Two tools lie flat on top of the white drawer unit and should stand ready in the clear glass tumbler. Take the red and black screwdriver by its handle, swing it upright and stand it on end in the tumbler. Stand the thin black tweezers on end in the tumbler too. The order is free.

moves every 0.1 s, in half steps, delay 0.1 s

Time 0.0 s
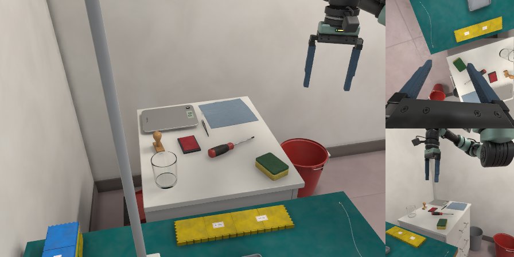C533 R576599436493599491402495520080e595556513

hold
R500504500
R500518500e500518500
R500534500e500534500
R500544500e500544500
R500552500e501548502
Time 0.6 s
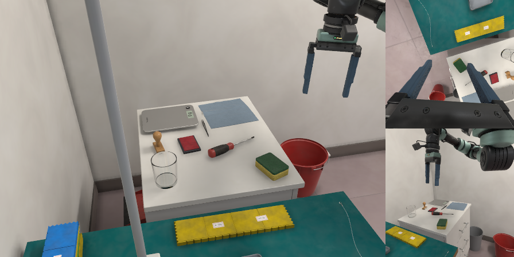C533 R576605436493599491402495520080e595560513

R500550500e500546500
R500542500e500542500
R500540500e500540500
R500540500e500540500
R500536500e500538500
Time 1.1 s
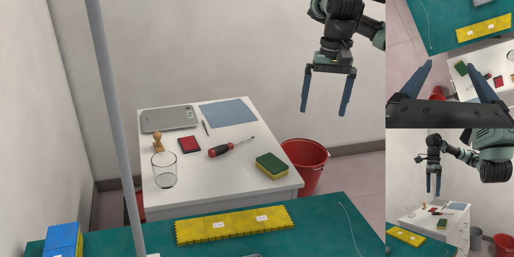C533 R576617436493599491402495520080e595572513

R500524500e499532498
hold
hold
hold
hold
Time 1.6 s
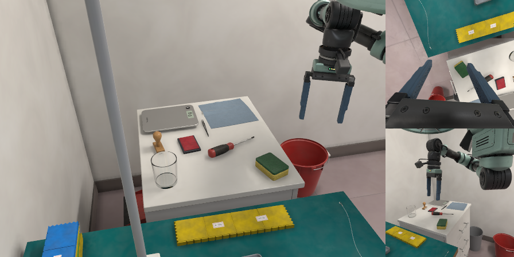C533 R576621436493599491402495520080e595579513

hold
R492504509500502500500
R482510518501506498500
R466518533503512497500
R453526547505516496500
R442532558507520494500e523488514
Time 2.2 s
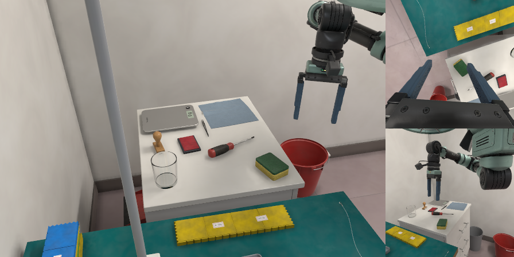C533 R572624440494600493403496525080e596580514

R433536565509524493493e520484511
R430538568509524493500
R430542568507524494495
R432544567509524495500
R433544565509524495494
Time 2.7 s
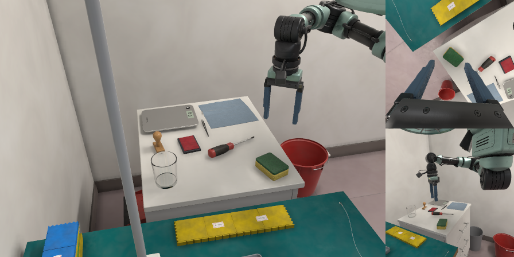C533 R554634458501600500411501545068e599581517

R433546563509524495500
R433548565509524495495
R435550562507524494500
R438554559507524494495
R440558559509524495500
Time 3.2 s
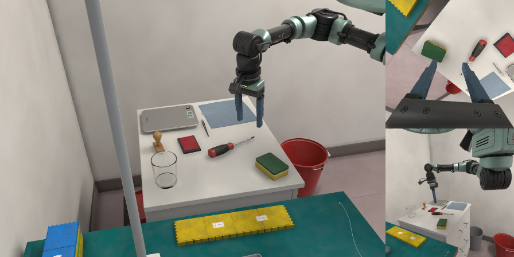C533 R536647476508600506424502565057e593586514

R441562556509524495500
R446568551507522496500
R452574545507520496500
R462574536505516496500
R470566525504512499497
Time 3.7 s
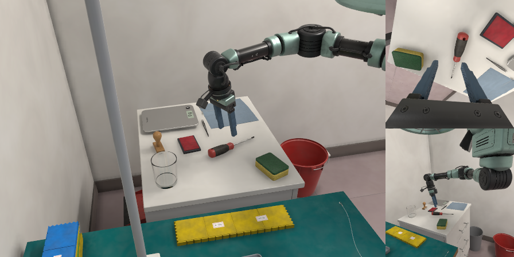C533 R521665491516598510440501580052e583595503

R481550514502506501497
R490532507
R495514504
R498504501
R499500498500500500500
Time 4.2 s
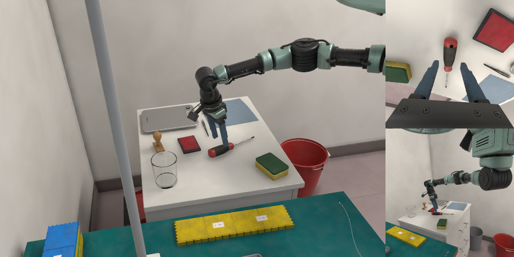C533 R516677496517598511444500583049e579602497

R501500498
R501502498
R500508500
R500516500
R502526499
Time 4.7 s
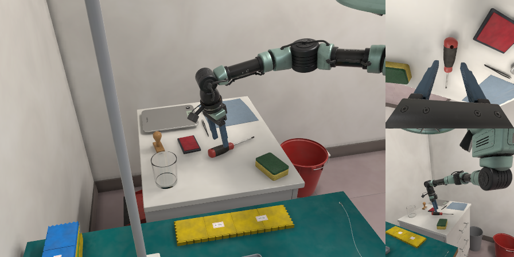C533 R516678496517598511445500583049e579602497

R504536499
R504536499
R502530499
R500518500
R500508500
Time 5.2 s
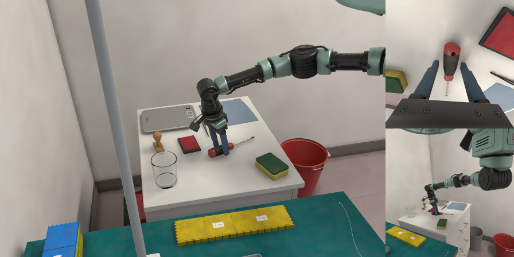C533 R517686495517598511445500583049e579607496

hold
hold
R500500500500500500460
R500500500500500500460
R500500500500500500460
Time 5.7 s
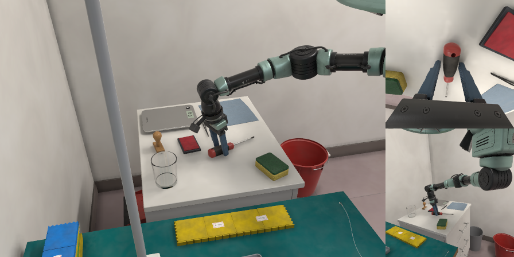C533 R517687495517598512444500583034e579607495

hold
hold
R500492500
R499482498
R497460497499500504500
R495438495496500509500
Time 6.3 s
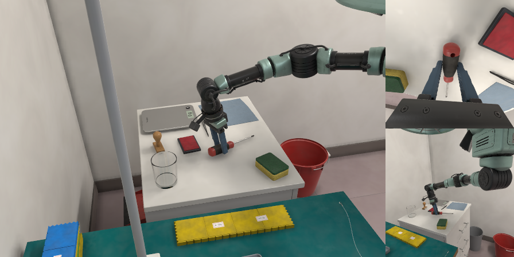C533 R517684495517598511444500583032e579606496

R487418489493500512500
R480408481490500517500
R471404473488498524500
R463404467485498529500
R457410458484498530500
